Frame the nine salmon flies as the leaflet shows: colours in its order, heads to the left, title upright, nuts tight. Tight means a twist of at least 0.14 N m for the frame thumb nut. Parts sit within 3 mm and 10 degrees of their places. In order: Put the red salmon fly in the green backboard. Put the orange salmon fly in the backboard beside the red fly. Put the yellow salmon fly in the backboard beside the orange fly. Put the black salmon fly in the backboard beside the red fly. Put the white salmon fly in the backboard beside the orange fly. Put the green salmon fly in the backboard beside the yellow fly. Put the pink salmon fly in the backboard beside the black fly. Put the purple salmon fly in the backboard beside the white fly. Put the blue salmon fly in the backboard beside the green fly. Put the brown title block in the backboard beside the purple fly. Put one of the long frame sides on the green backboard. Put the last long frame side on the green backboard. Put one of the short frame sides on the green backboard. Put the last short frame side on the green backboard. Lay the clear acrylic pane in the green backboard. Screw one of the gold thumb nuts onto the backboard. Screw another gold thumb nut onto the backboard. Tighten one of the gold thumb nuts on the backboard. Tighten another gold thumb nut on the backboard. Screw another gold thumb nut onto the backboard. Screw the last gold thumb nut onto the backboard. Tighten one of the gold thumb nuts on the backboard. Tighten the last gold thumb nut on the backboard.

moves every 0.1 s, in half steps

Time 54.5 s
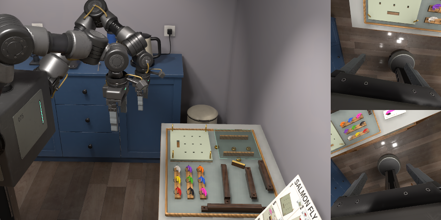C529 R466657514500600500488500401110e405577476 L477702630500600500488500401110e427606658

hold
R500494500 L500494500
R500482500e500482500 L500482500e500482500
R500464500e500464500 L500464500e500464500
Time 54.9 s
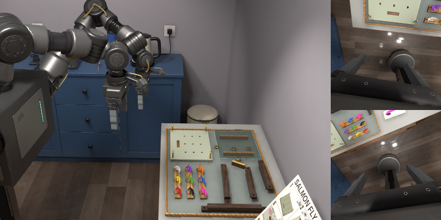C529 R466655514500600500488500401110e405576476 L478700630500600500488500401110e427605658

R499448498e497450500 L499448498e499450498
R499442498e496450501 L497442500e496448498
R499446498e497452500 L499444498e497450500
R500452500e500454500 L500450500e500452500
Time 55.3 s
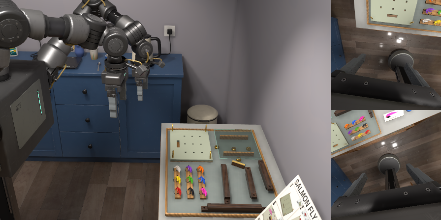C529 R466644514500600500488500401110e404566476 L477689630500600500488500401110e427595657

R500458500e502456499 L502458499e503456500
R500466500e504456499 L501468502e504460502
Re506472498 L500484500
hold
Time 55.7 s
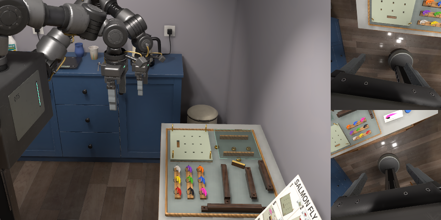C529 R466639514500600500488500401110e405558476 L477684630500600500488500401110e427588658

hold
hold
hold
R500498500
B500500502
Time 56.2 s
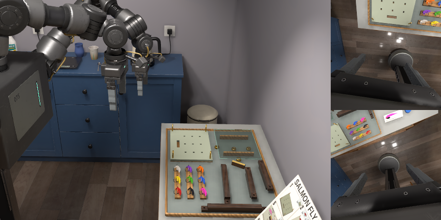C529 R466639514500600500488500401110e405558476 L477684630500600500488500401110e427588658

B500500508
B500500518
B500500530
L498500504 B500500540
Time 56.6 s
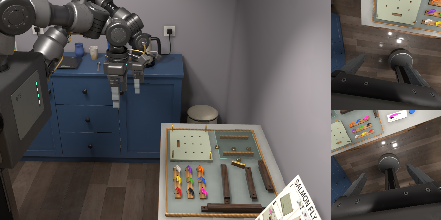C529 R468639520500600500494500400110e408558478 L472684637500600500494500400110e422588661

R498498504 B500500548
B500500555
R498500501 L498498501 B500500564
L497498500 B500500571
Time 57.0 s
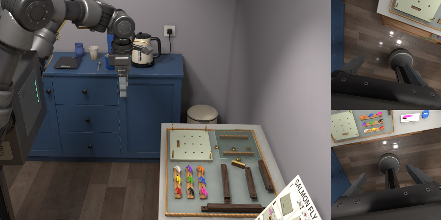C529 R468639539500600500511500401110e416558487 L453684655500600500510500400110e402588670

R498500501 B500500576
B500500580
L498500501 B500500583
B500500586
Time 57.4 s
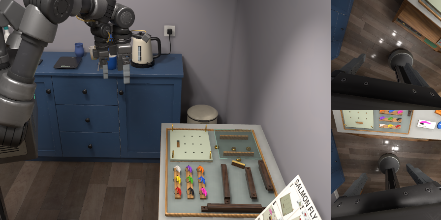C529 R464639566500600500533500406110e425558502 L423684675500600500532500405110e370588677

B500500586
L499498498 B500500586
B500500585
B500500583
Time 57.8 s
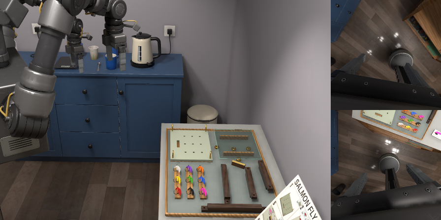C529 R453639591500600500555500416110e431558520 L387684687500600500554500416110e335588677

B500500579
B500500573
B500500567
B500500561
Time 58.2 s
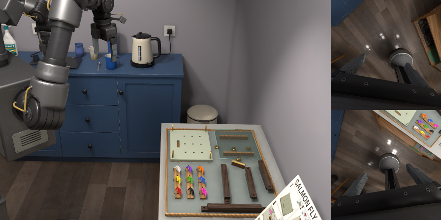C529 R440639610500600500571500429110e432558537 L355684691500600500570500429110e305588670

B500500552
L502500499 B500500543
L504500499 B500500534
R503500497 B500500524
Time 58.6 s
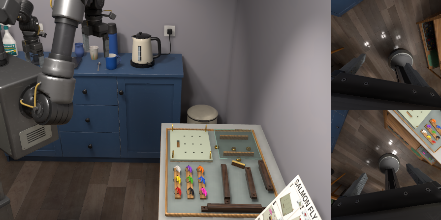C529 R431639619500600500578500437110e431558547 L338684690500600500578500437110e288588662

B500500514
R505500496 L504498499 B501500505
B507500501
B516500499
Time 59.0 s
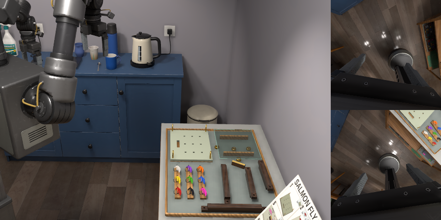C529 R430638621500600500580500439110e432558550 L336684690500600500579500439110e286588661

B526500500
B536500500
B545500500
B553500500
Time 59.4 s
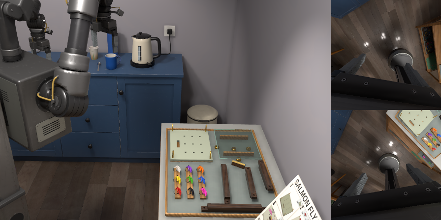C529 R439639634500600500580500439110e440558560 L345684703500600500579500439110e295588672

B559500500
B564500500
B568500500
R501500502 B573500501
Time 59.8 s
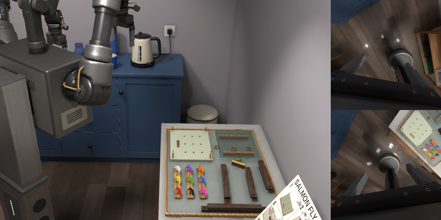C529 R453639652500600500580500439110e456558581 L359684721500600500579500439110e310588692

B574500501
B574500500
B571500500
B569500501
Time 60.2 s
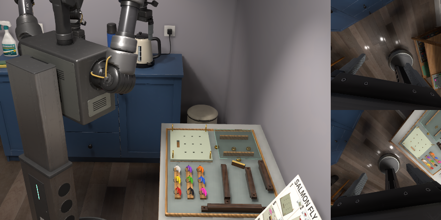C529 R474639680500600500580500440110e474558605 L380684748500600500579500439110e328588716

B565500501
B559500500
B553500500
B545500500
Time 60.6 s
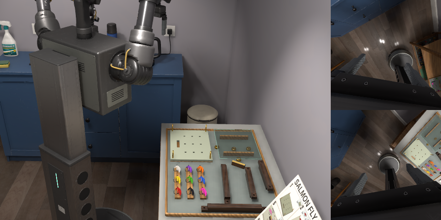C529 R489639699500600500580500440110e489558624 L394684767499600500579500439110e343588736

B537500500
B528500500
B518500500
hold
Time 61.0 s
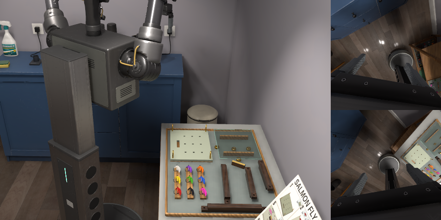C529 R495639707500600500580500440110e496558634 L401684775499600500579500439110e351588745

B501500493
B499500482
L500498497 B500500467
B500500454
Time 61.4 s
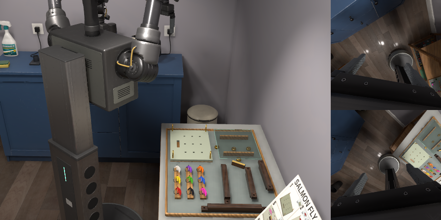C529 R499638701501600500576500435110e497558631 L409684775500600500575500434110e356588748

L510502502 B500500442
R507502499 B500500433
L503498497 B500500426
R499498493 B500500422
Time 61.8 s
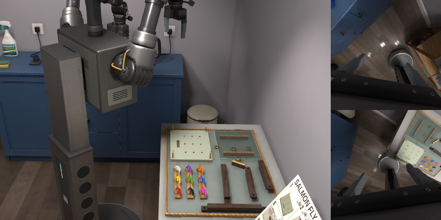C529 R512639687500600500564500423110e498558617 L436684775500600500564500423110e381588758

R499498496 B500500419
B500500420
B500500422
B500500429
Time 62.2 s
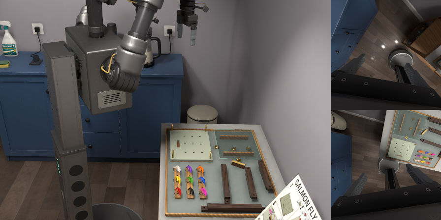C529 R526639661500600500543500410110e495558599 L474684766499600500542500409110e414588763

B500500437
B500500447
B500500459
R497500503 L496500501 B500500472
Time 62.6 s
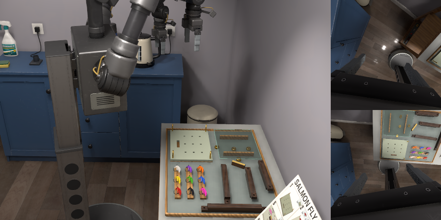C529 R531639646500600500530500405110e491558587 L494684756500600500529500404110e436588762

R498500504 B500500485
L495500504
R498498504
hold
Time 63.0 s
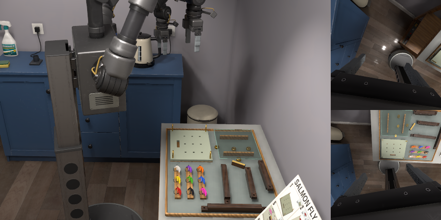C529 R531639644500600500528500404110e490558585 L496684756500600500527500404110e439588762

hold
hold
hold
hold
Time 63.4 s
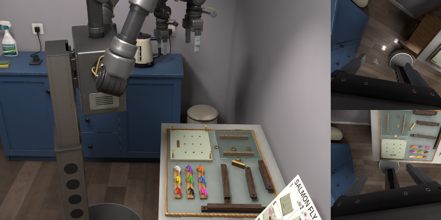C529 R531639645500600500528500404110e490558586 L496684756500600500527500404110e439588762

R502502499500504500500
R505506496501510502500
R508510494504516502500
R511514488504524502500
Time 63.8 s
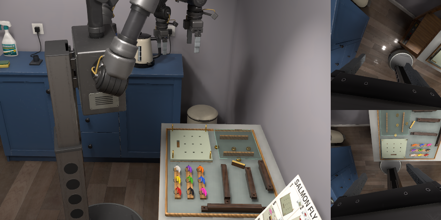C529 R532640644499600501521501402110e492559585 L496684756500600500527500404110e439588762

R514518486505530503500
R517522483505538506500
R520526480505544506500
R522532476505550506500
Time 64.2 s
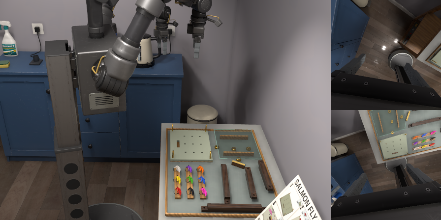C529 R536644641497600505494505400110e498561580 L496684756500600500527500404110e439588762

R524536472506556508500
R525540468508562509500
R526546465506568510500
R525552461505574512500
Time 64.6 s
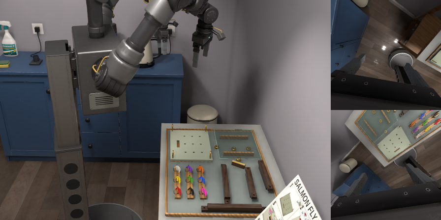C529 R540653635494599511452507413110e508565571 L496684756500600500527500404110e439588762

R525556458503578513500
R525560455503582516500
R524564448501586517500
R522570442500590518500
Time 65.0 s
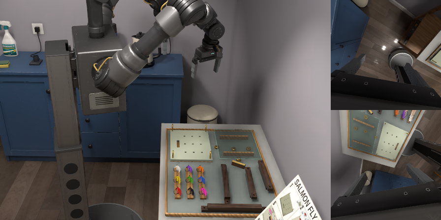C529 R545663627492598517416502446110e519574559 L496684756500600500527500404110e439588762

R520574439497594518500
R514578436497596518500
R510578434495598519500e542570426
R505580428494600521500e538576421
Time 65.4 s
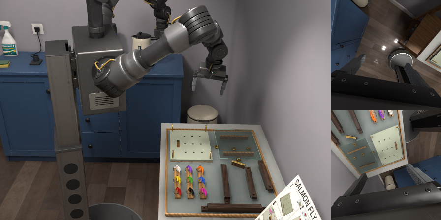C529 R548680613491597521402488516110e528586545 L496684756500600500527500404110e439588762

R501582426494600521500e533580421
R497584422492602522500e523578421
R491584421491602521500e517580423
R486584418490602519500e509580424
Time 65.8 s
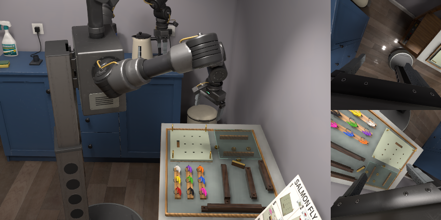C529 R548695599491597522431479569110e533602530 L496684756500600500527500404110e439588762

R480580417490600519500e501580423
R475578417490598519500e493578423
R471574415489596517500e485574426
R466570416487594516500e480568433
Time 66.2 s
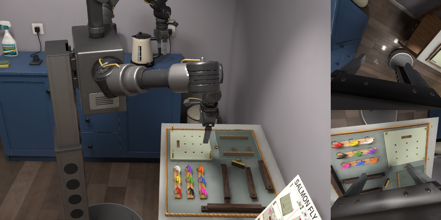C529 R542712581494598519500481598110e532617515 L496684756500600500527500404110e439588762

R463566419486592514500e477566436
R460560421486588512500e473562439
R457556421488586510500e464560439
R457550424488582507500e462550446
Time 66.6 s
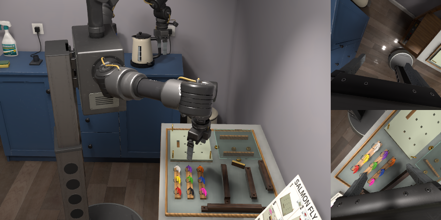C529 R536722567496599515551489586110e527630502 L496684756500600500527500404110e439588762

R457544427488576507500e460548450
R458538431488570505500e460538453
R459534435488566505500e460536455
R460528443490560503500e463530466
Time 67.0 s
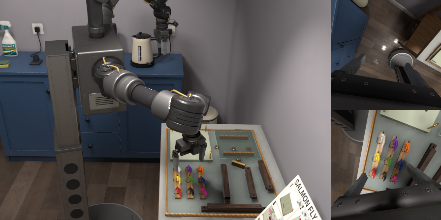C529 R527731552498600508588498547110e519638493 L496684756500600500527500404110e439588762

R462524448491556502500e464526470
R466520453493550501500e466520471
R470516458493544501500e467518473
R472512463493536501500e473514481
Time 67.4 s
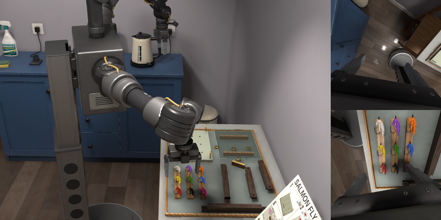C529 R521735544499600504598500519110e511642486 L496684756500600500527500404110e439588762

R477510470494530500500e477510482
R482508476494524500500e484506487
R487504482496518498500e485508492
R491502489497510500500
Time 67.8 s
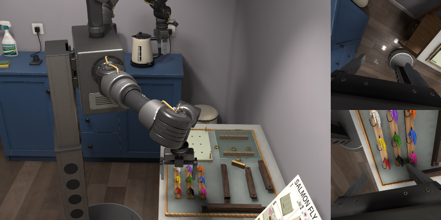C529 R517736539500600500600500500110e507644484 L496684756500600500527500404110e439588762

R495502494
R499500498500502500500
hold
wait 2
L497498503
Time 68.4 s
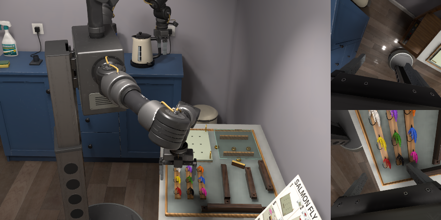C529 R516736538500600500600500499110e507645483 L496684756500600500527500404110e439588762

L495498507500498500500
L489496515500496497500
L484494521500494497500
L476490528500494497500e465498505
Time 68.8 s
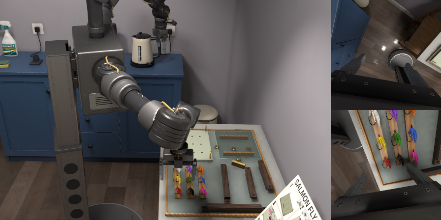C529 R516736538500600500600500499110e507645483 L494683758501600500530500404110e436588763

L470490533500492497500e460496505
L466490537500490494500e450498508
L460492539499488496500e442504512
L454494541498488494500e437510511
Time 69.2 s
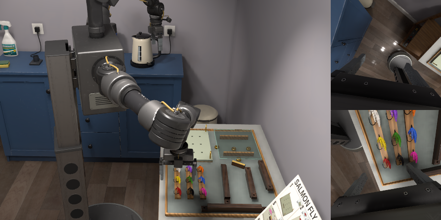C529 R516736538500600500600500499110e507644483 L488681765504600500536499407110e426588764

L448498541496488493500e431516514
L446504538495488494500e426520515
L443510535494488492500e426528515
L444518529492488494500e425536516
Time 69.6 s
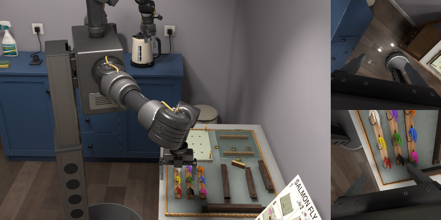C529 R516736538500600500600500499110e507645483 L477682772509600497543493410110e412592767

R500500500 L444524521489490493500e425544516
L448532512486492493500
L454540505485494492500
L464548494484498490500
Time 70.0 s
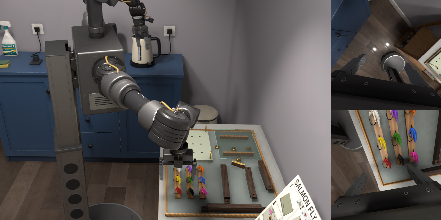C529 R516736538500600500600500499110e507645483 L467688775515598489548483414110e398602771

L475556482481502490500e451580520
L491564471478508490500e464594525
L511572460477514485500e483606527
L533580446476524481500e505616527
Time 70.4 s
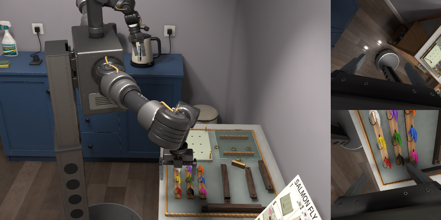C529 R516736538500600500600500499110e507645483 L464698771521595477543470415110e390620775

L559584430476534478500e530624530
L583584412477546472500e560630531
L603576398480552470500e583624524
L613566389485558466500e606610518
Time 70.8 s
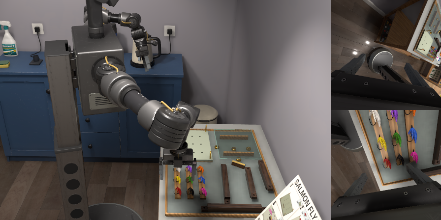C529 R516736538500600500600500499110e507645483 L479716754527584453509449414110e400645780

L615552382490560466500e620592506
L613538379495562465500e632568499
L606528377499562467500e637552489
L598518381503562466500e641534481
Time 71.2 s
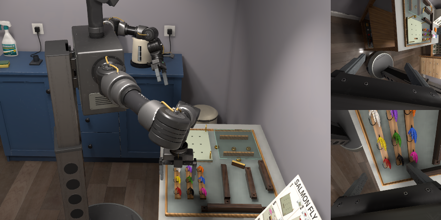C529 R516736538500600500600500499110e507645483 L501725731522575438462448423110e425660781

L589510386507562468500e639516472
L580504393510560468500e636498466
L571500404512558471500e627482461
L563496416515554472500e617468459
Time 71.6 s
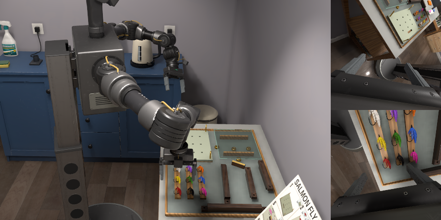C529 R516736538500600500600500499110e507644483 L518726710511575435425464445110e452660774

L556492427518552475500e608458454
L548492439519548476500e596454453
L543492448520544478500e585456452
L538492461519540479500e572456455
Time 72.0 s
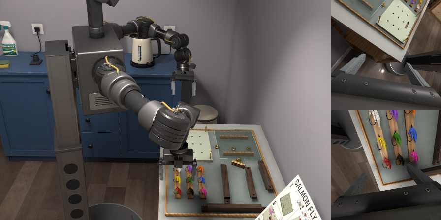C529 R516737538500600500600500499110e507645483 L528725697503582443406483471110e472652765

L532490470517536483500e563456457
L528492477516532484500e550458460
L521492482515526487500e543460467
L518492487512520490500e531466471
